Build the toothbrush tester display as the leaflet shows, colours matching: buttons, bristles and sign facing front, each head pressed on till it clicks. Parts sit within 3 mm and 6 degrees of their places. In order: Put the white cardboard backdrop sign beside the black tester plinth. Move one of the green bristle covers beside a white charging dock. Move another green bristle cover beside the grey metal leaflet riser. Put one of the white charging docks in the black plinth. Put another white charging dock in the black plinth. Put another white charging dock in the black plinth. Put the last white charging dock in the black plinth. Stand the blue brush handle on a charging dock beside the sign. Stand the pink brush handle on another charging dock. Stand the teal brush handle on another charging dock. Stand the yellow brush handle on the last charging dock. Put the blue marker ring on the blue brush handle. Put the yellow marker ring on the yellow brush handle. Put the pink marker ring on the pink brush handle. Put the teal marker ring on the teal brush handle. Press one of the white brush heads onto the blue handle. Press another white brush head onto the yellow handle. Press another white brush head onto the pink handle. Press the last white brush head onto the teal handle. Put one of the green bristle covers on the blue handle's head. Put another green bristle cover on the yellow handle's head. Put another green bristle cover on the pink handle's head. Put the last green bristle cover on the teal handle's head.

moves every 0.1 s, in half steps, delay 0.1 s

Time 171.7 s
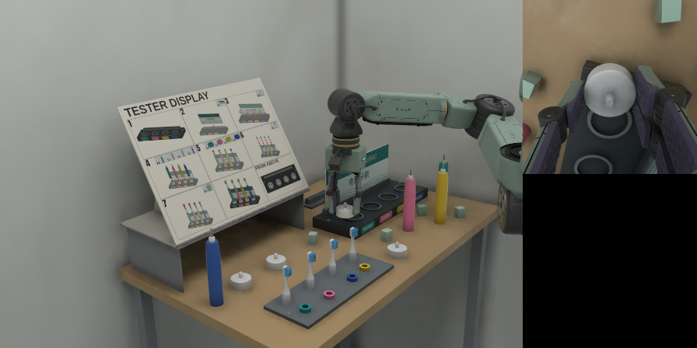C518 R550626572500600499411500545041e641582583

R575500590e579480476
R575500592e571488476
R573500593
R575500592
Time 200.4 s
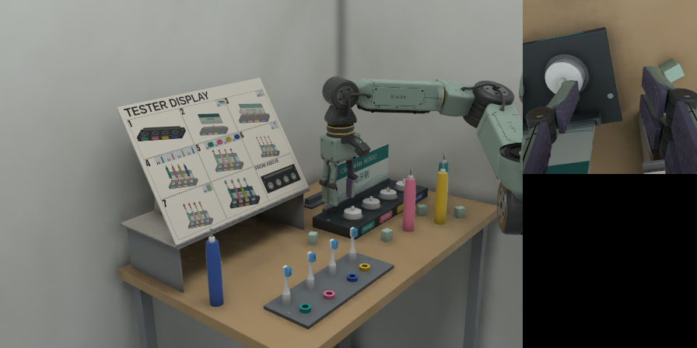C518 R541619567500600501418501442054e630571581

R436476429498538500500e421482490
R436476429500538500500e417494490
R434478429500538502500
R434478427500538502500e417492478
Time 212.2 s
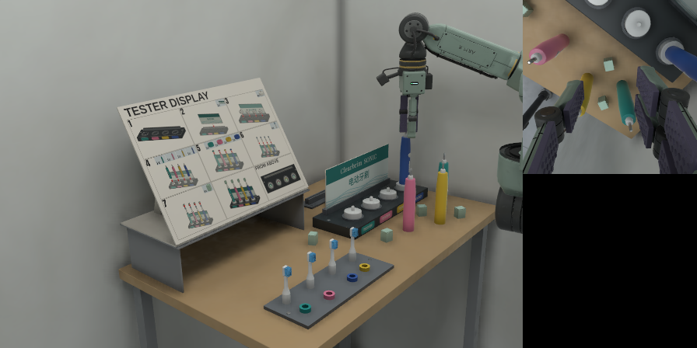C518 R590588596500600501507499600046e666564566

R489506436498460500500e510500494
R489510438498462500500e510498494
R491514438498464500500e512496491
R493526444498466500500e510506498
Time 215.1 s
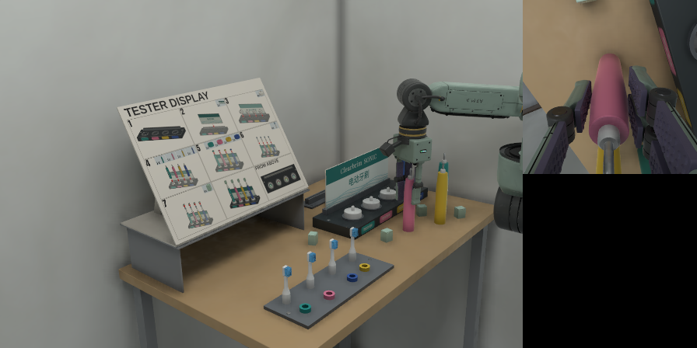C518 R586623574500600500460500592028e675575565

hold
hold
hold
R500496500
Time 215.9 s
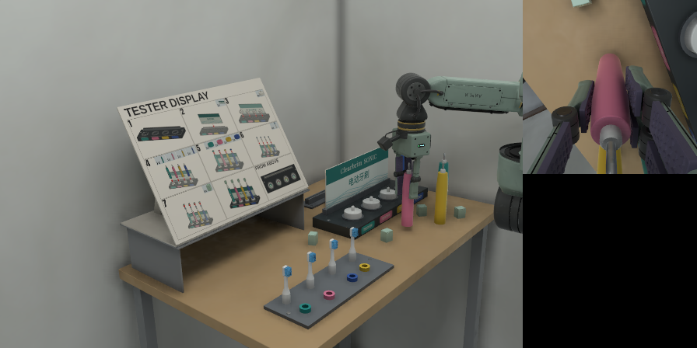C518 R585619575500600500466500594026e674573565

R483478519500540500500
R481482519500540500500
R481484519500538500500
R481484521502540502500e480490507
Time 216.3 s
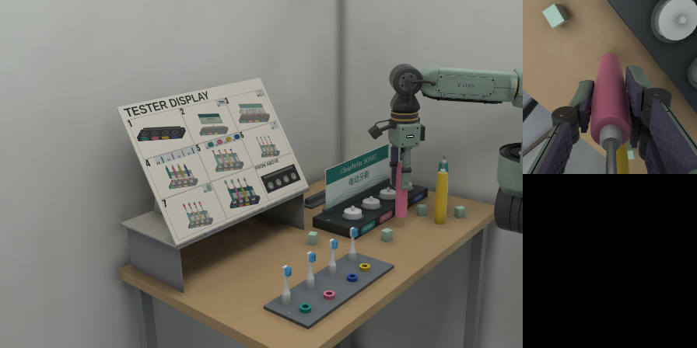C518 R582615579500600499493501600026e671567565

R483486521502540502500e481508515
R483486519500540500500e479502513
R481484519500540500500
R481484519500538500500e478492509
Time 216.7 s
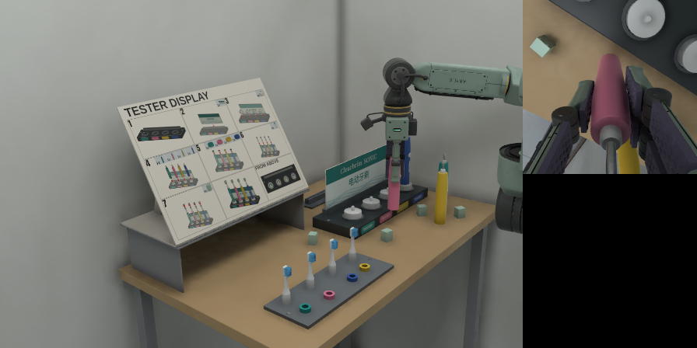C518 R578612583500600500521500598026e666566567

R483484519500538500500e479508517
R483486519500538500500e479502513
R481486519502540500500e478486503
R481484519502540500500
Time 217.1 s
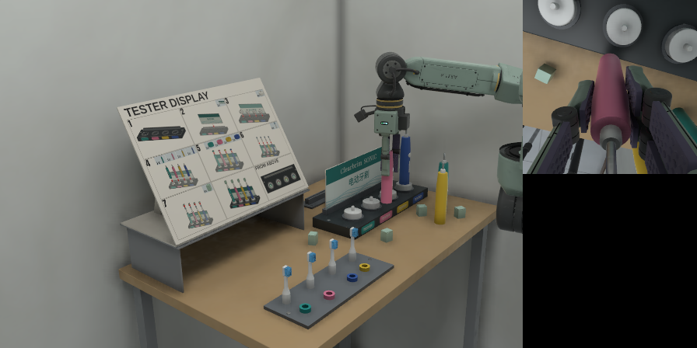C518 R574609587500600499547500588026e662565570

R481484519500540500500e478486503
R481484519500540502500e477506513
R481488519500540500500e479506513
R483490519500538500500
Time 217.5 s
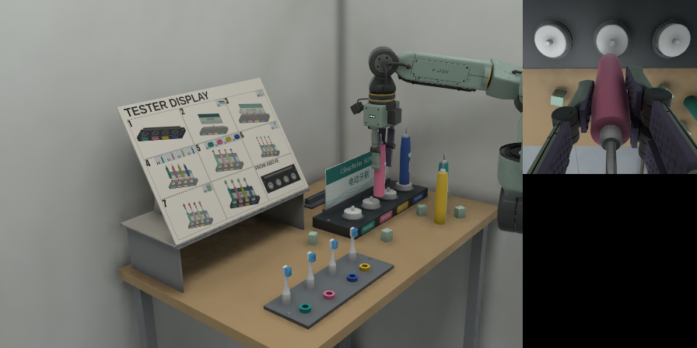C518 R570606591500600500570500571026e657563571

R483492519502536500500
R485498517502532500500
R489506511500524500500
R494512508500516500500
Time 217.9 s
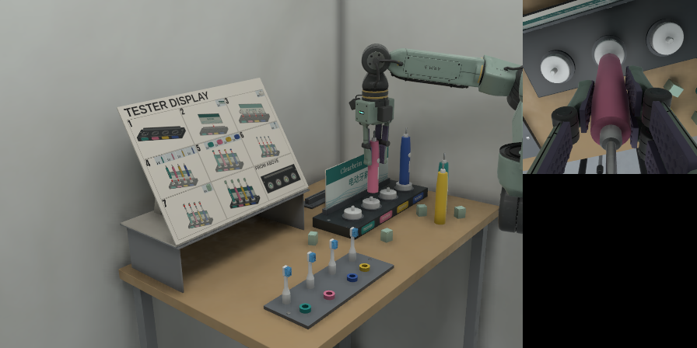C518 R567605594500600500586500552026e653561571

R498510504
hold
hold
hold
R500504498500502500500
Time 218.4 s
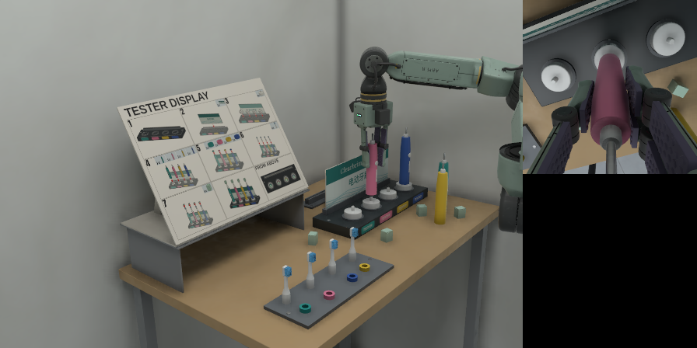C518 R567607595500600500588500547026e652561572

R500510498
R500516500
R500516500
R500516500
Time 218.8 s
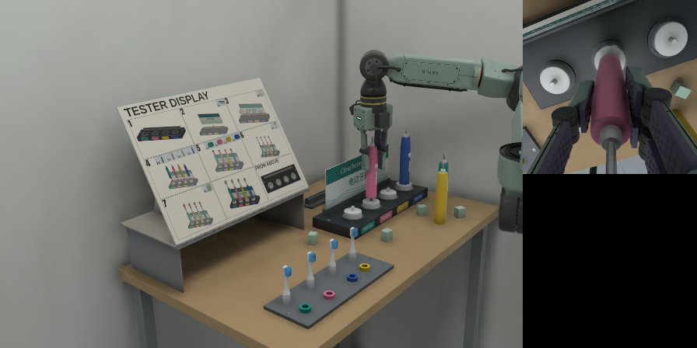C518 R567609595500600500588500547026e653562572

R500516500
R500510500
hold
hold
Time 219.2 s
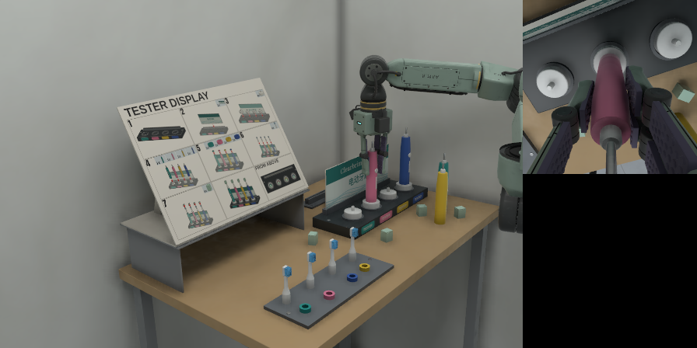C518 R567611595500600500588500547026e653563572

R500500500500500500519
hold
hold
hold
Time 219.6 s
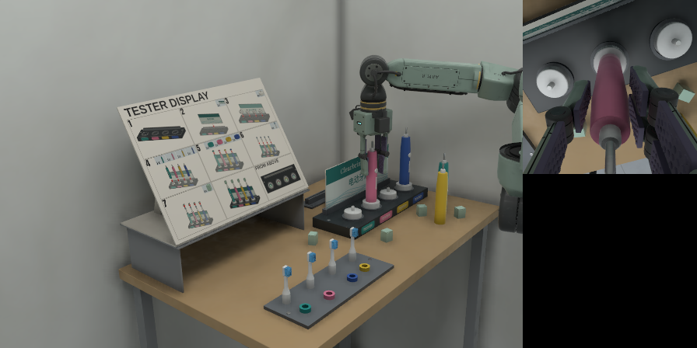C518 R567611595500600500588500547038e653563572

hold
hold
R500490500
R500470500
R500440500e490482494
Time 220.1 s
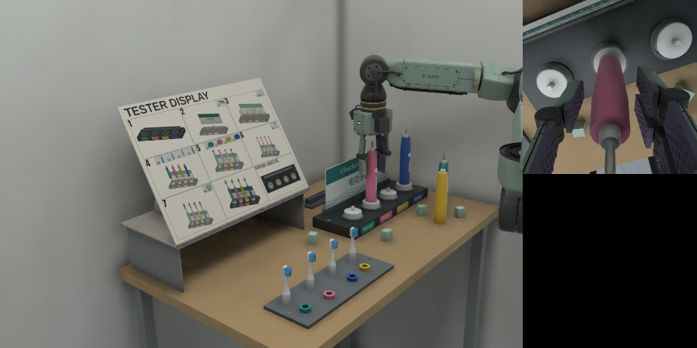C518 R567611595500600500588500547045e653563572

R500414498e480492503
R508402502500502500500e484490499
R524408505
R555432509500504498500e523492487
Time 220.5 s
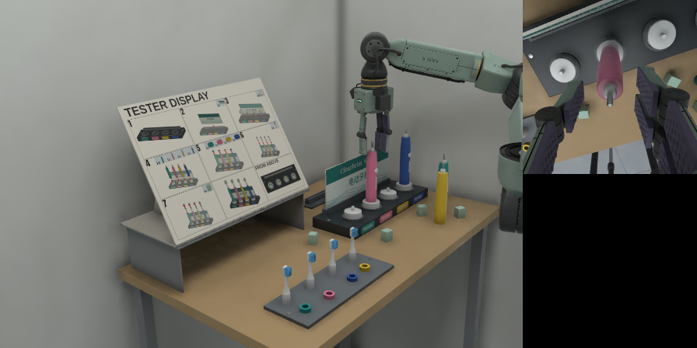C518 R567595595500600500589500546045e651560572

R587468514500506498500e555512485
R607500521498508500500e577536486
R615510520498508500500e587528472
R613512518500508500500e584520462
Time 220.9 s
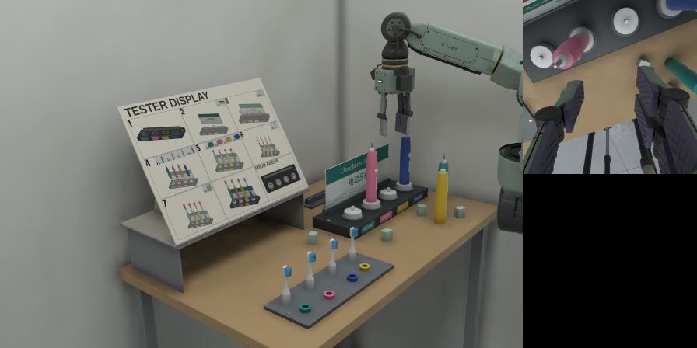C518 R583587598500600500590500543045e660562568

R613514518500508498500e580508452
R607522519500506498500e574508450
R593536517500506500500e564510453
R565544511500504500500e548518466
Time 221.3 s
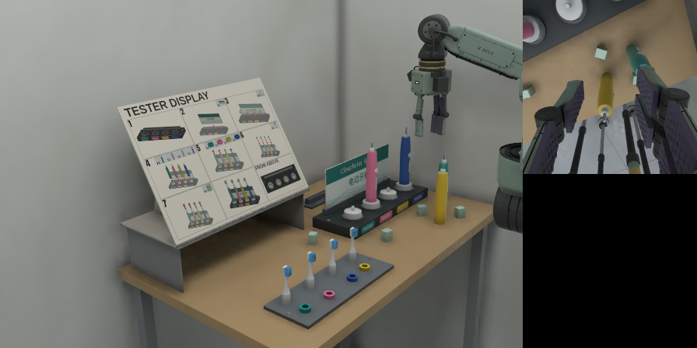C518 R606590601500600500592500538045e677565559

R536544506
R514530501
R504516500
hold
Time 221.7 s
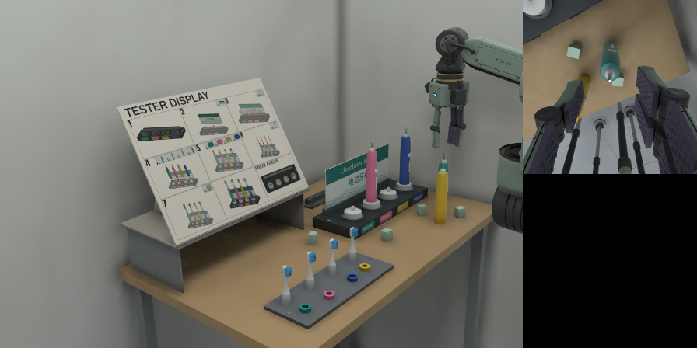C518 R615598603499600500593500537045e685569554

hold
hold
R498522502
R496548500
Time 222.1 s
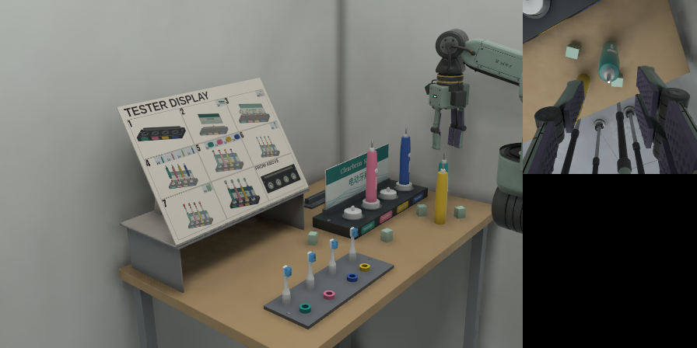C518 R615599603500600500593500536045e685569554

R498570500e514526499
R500578500e513508489
R500580500e513506489
R500570500500500500500
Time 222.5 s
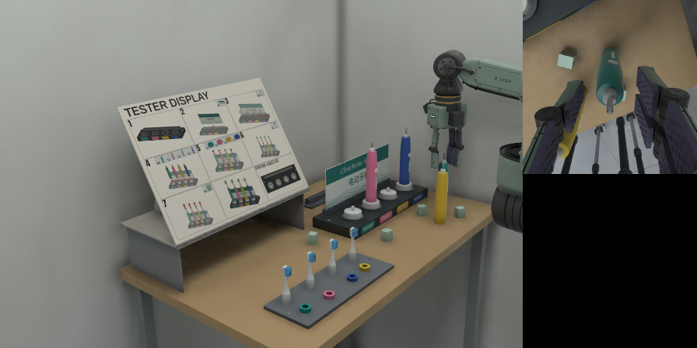C518 R615613603500600500593500536045e687572554

R500552500
R500534500
R500516500
hold
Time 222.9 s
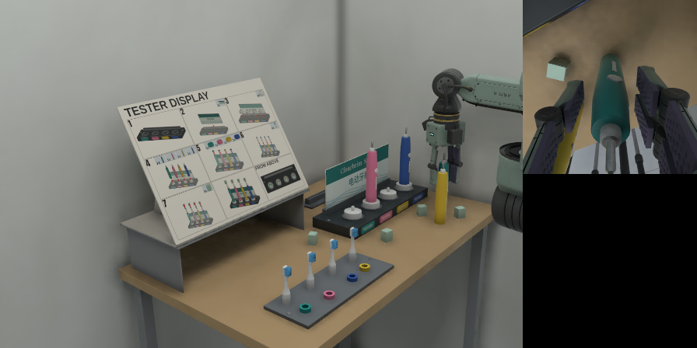C518 R615623603500600500593500536046e689576553

hold
hold
R500500498500500500460
R500500498500500500460
R500500500500500500460
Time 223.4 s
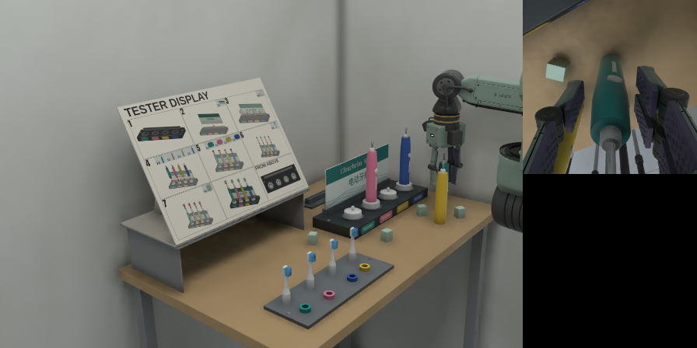C518 R615623603500600500593500536043e689576553

R500500500500500500460
hold
R500500500
hold
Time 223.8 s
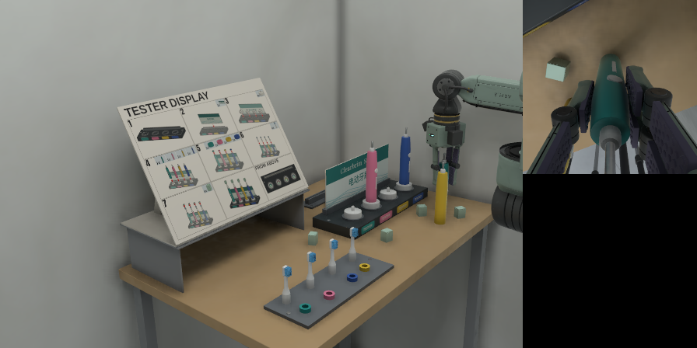C518 R615623603500600500593500536027e689576553

hold
R498488500500498500500
R496466496500492500500
R490454493500482500500
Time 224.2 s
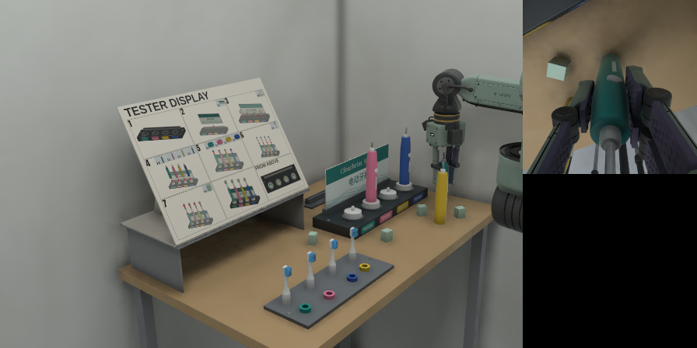C518 R614622603500600500593500537026e689576553

R483458489500470500500
R479472485500462500500
R479482485500460500500
R479488483500458500500
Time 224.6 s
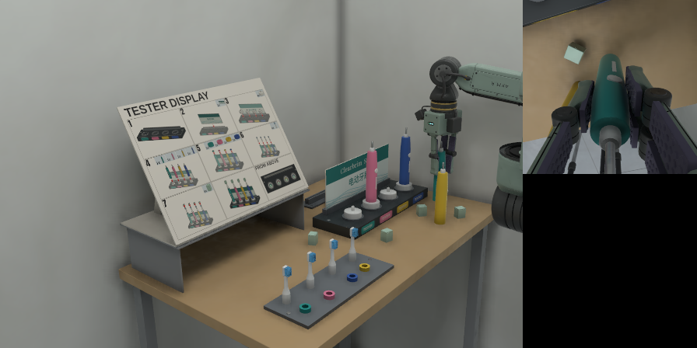C518 R611614600500600500582500557026e687573554

R479492485500460500500
R477494485500460500500
R477494485498460500500e488488505
R479496483498460500500e490478498
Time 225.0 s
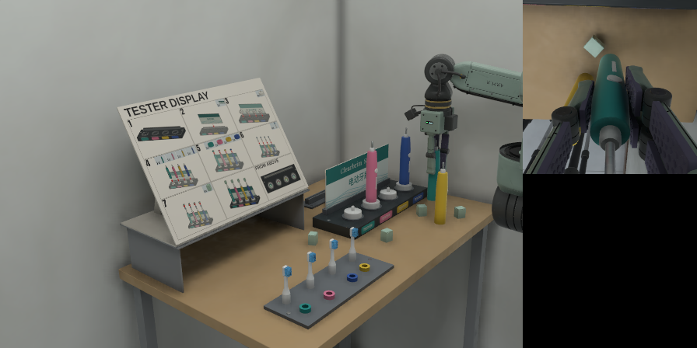C518 R606613597500600500560500580026e684574557

R479496483500460500500e490486502
R477494485500460502500
R477496485500458500500
R479496485500460500500
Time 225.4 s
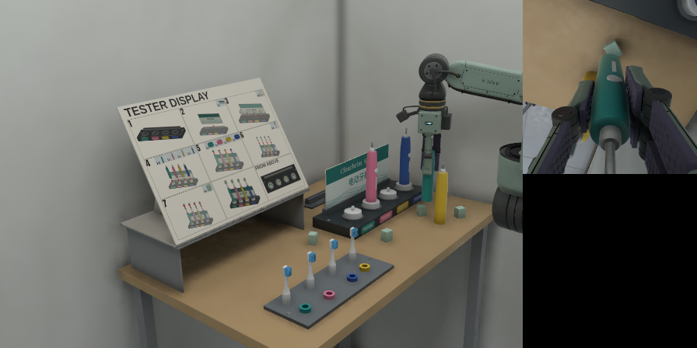C518 R602612594500600500538500593026e683572558

R479494483500460500500
R479494483500460500500
R479496485500460500500e488486505
R477496485500458500500e490476498
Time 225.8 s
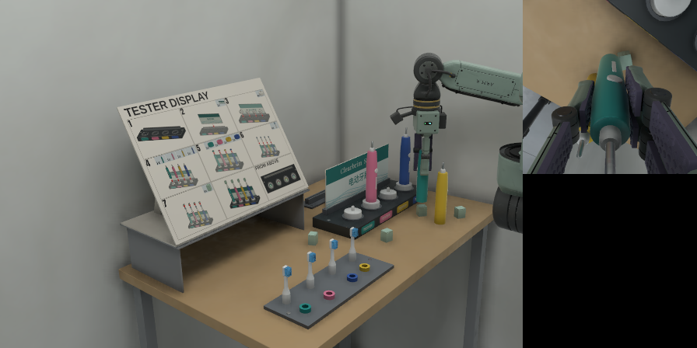C518 R598611590500600500509500600026e680574561

R477494483500460500500e488484503
R477496483500460500500
R479496485498460500500
R479496485498460500500
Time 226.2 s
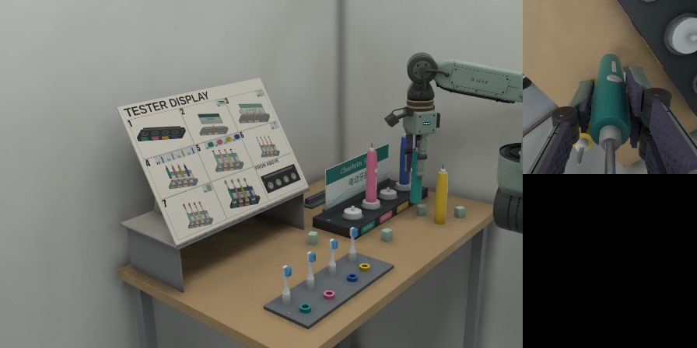C518 R593610587500600500480500598026e677571562

R479494485500460502500
R479494483500458502500
R479494485500460500500e486486505
R477496485500460500500e486472499
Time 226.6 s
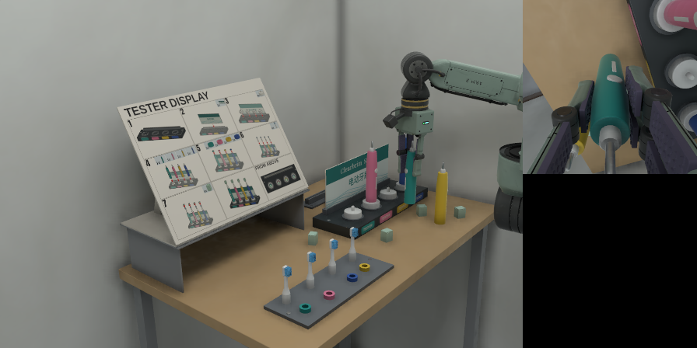C518 R589609584500600500452500588026e674574566

R477494483500460500500e482484505
R479496483500458500500e483504513
R479496485500458500500
R479496485500460500500
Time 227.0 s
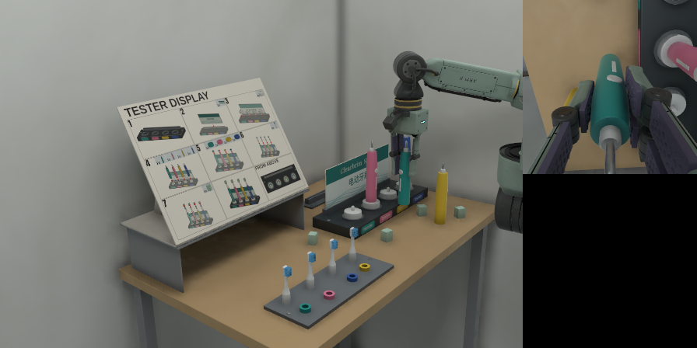C518 R584608581500600500429500570026e671571567

R477494485500460500500
R477494485500460500500e480494509
R479494487500460500500e484476499
R479496487500460500500e486482501
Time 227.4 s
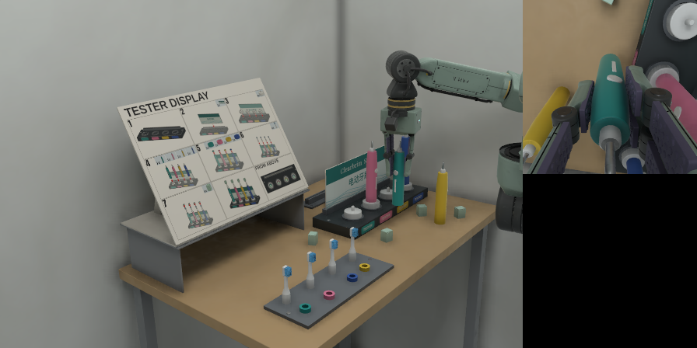C518 R580607578500600500412500547026e666572570

R477494489500460502500
R476496491500458500500
R476494493500458500500
R478496493500460500500
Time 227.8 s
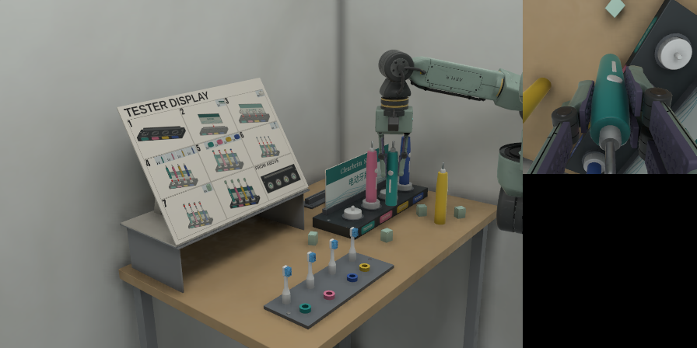C518 R575607576500600500402500519026e662571572

R478496495500460500500e480490505
R476496497500460500500e482476499
R476494497500460500500e478484503
R478494499500460502500e477506511
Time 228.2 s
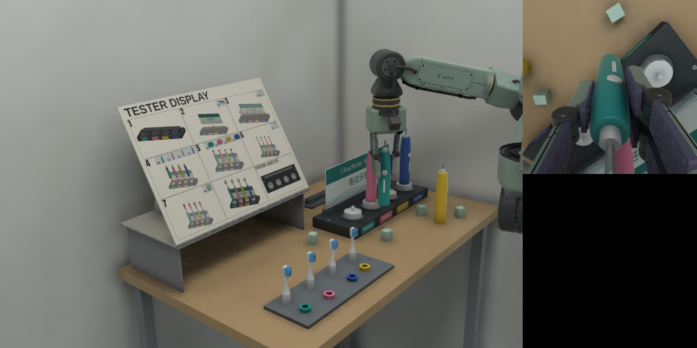C518 R570606575500600500400500490026e657569574

R476496501500460500500e473512515
R476496503500460500500e471512515
R474494503500458500500e471504511
R480496503500468500500e482494503
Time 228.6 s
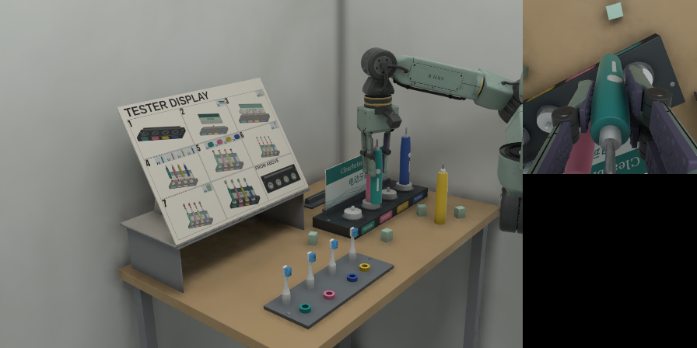C518 R565605575500600500407500462026e652571576

R490498502500484500500e492490498
hold
hold
hold
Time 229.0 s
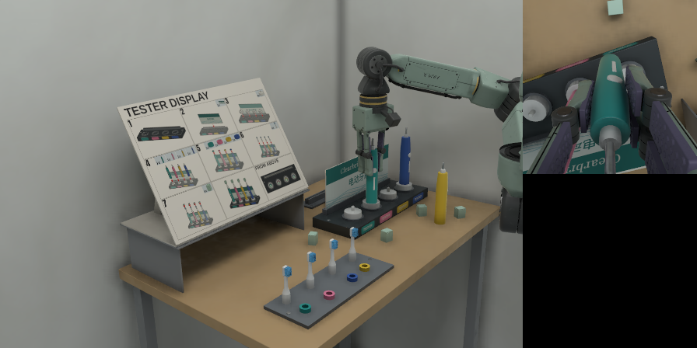C518 R563604576500600500412500452026e649570577

R490496502500484500500
R480494507500466500500
R474496509500460500500e472502507
R474498509500458500500e478484499
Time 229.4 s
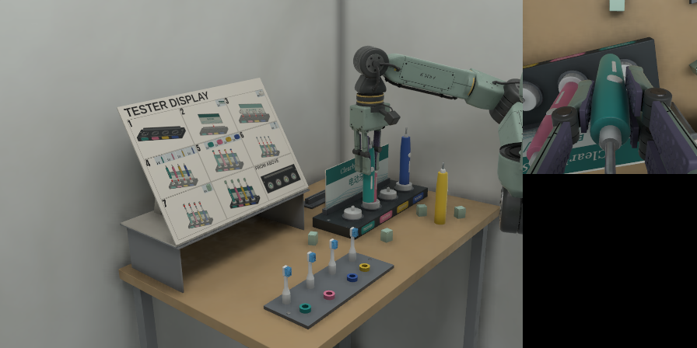C518 R561604577500600499420500440026e647571578

R474496507502460500500e480484499
R474496507502460502500e476498505
R476502509500462502500e476510509
R478508509500466500500
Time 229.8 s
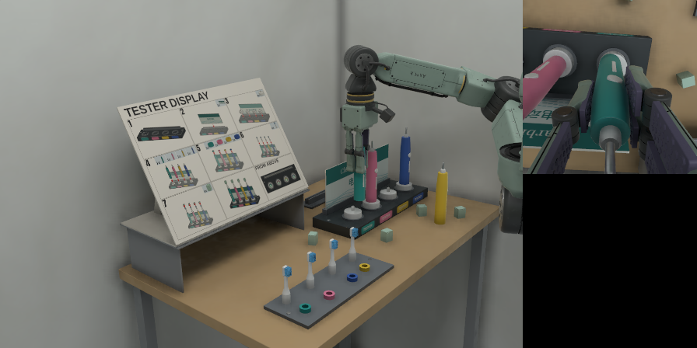C518 R555603578500600500441500419026e642569578

R484514505500474500500
R490516502500482500500
R496512500
hold
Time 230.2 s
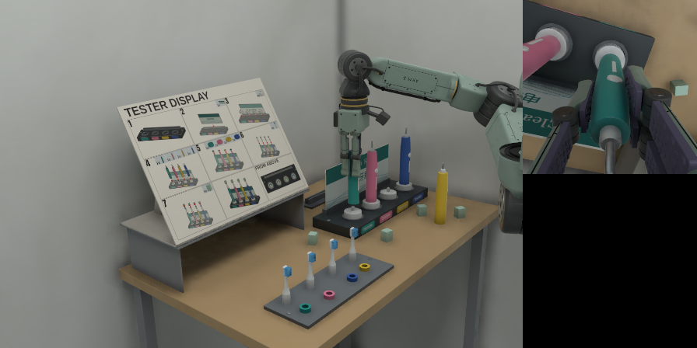C518 R552606579500600499455500411026e639572580

hold
hold
R498504502
R498510502502500500500
R498516502
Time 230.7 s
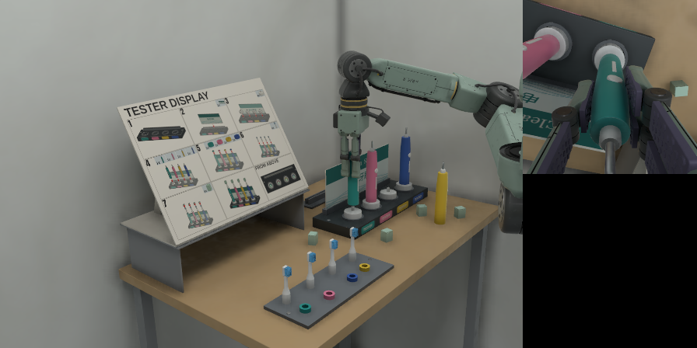C518 R552607579500600500455500411026e638573581

R500516500
R500516500
R500516500
R500510500
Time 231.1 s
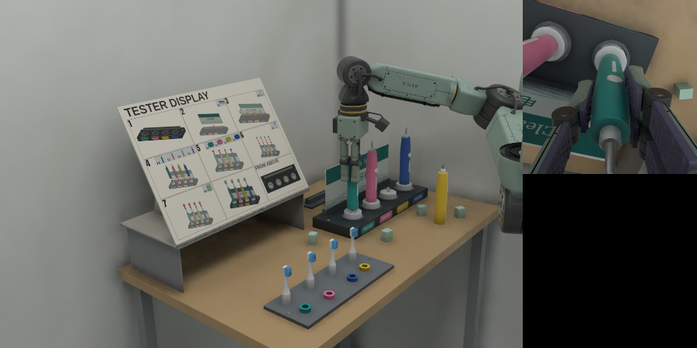C518 R552610580500600500455500411026e639574581

hold
hold
R500502500500498500519
hold
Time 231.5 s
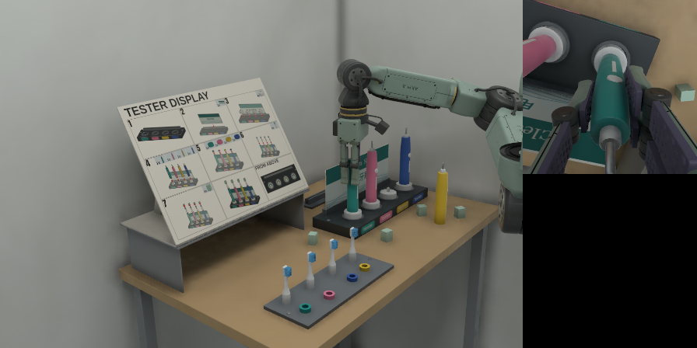C518 R552611580500600500455500411026e639575581

R500500500500500500500
hold
hold
hold
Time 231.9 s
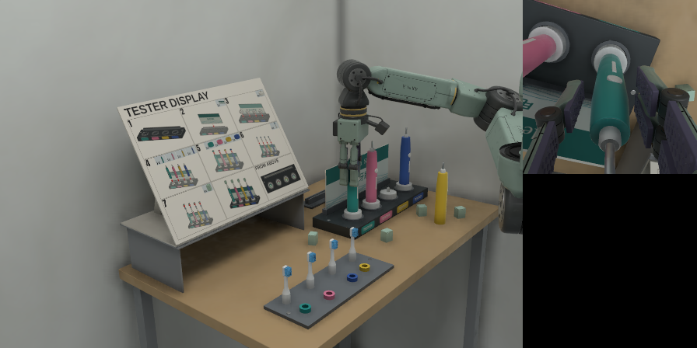C518 R552612580500600500456500410045e639575581

R500490500
R500468500
R500440500
R500414500
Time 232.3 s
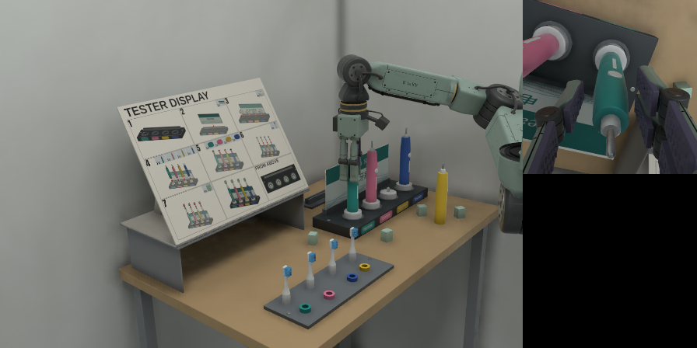C518 R552607580500600500456500410045e639574581

R502400500500504500500
R504400500500510500500
R506420500500520500500
R510452500500532500500
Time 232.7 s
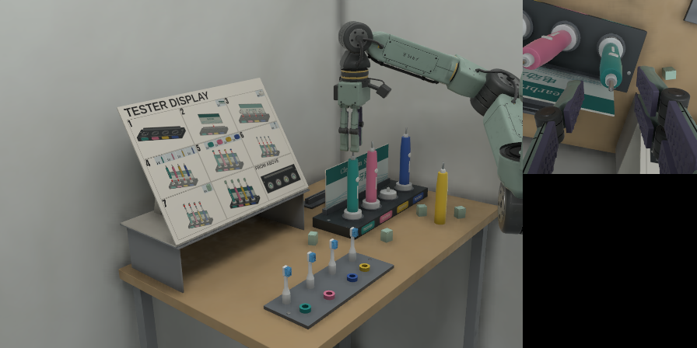C518 R553587580499600500452500413045e636565578

R514480501500538498500e513472483
R514492503500540498500e519476483
R514496501500542500500
R514500501500540500500
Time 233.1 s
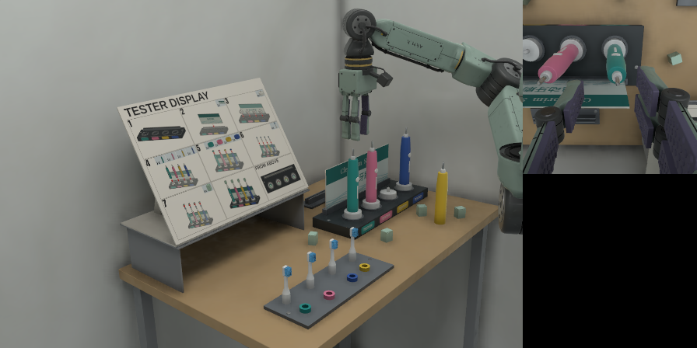C518 R555583580500600500430500429045e637558574

R514502501500540500500
R512504501500540500500
R514504499500540500500
R514502501500540500500
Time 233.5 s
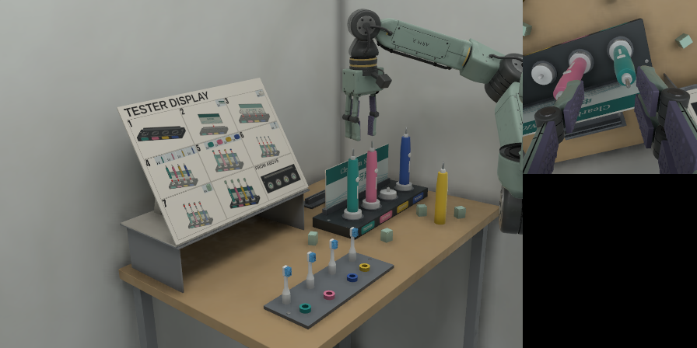C518 R558583580500600500411501455045e642555571

R514502501500540500500
R514504501500540500500e514500497
R514504501500540500500e512510503
R514504501498540500500
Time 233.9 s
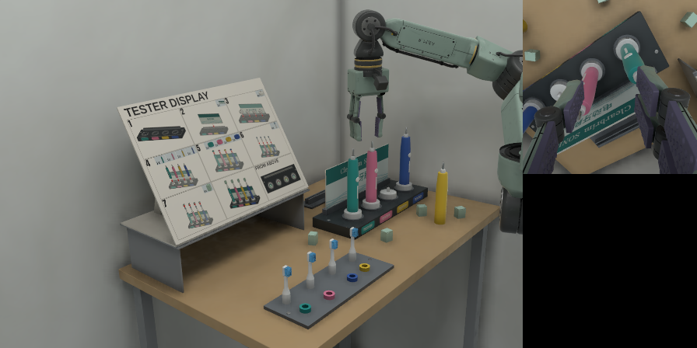C518 R561584580500600501402500479045e645554570

R514502501498540500500e514506499
R514502501500542500500e510512506
R514504501500540500500e512508501
R514504501500540500500e514502495
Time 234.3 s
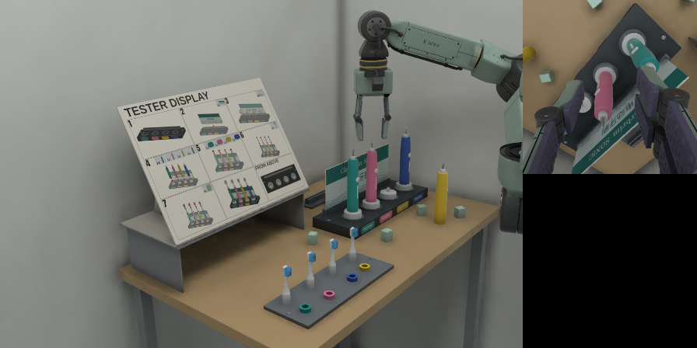C518 R564585580500600500400500508045e647556571

R514502501500540500500e510512504
R514502499500540500500e508512506
R512504501500540500500
R514504501500540500500
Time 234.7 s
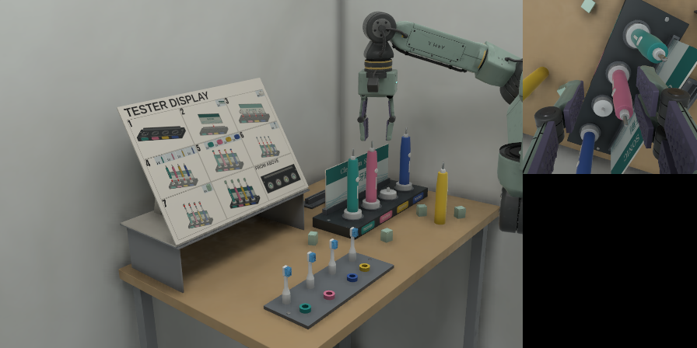C518 R567585580500600500407500536045e650558571

R514502501500540500500e510510502
R514502501500540500500e508514506
R512504501500540500500e510504498
R514504501500540500500e512500495
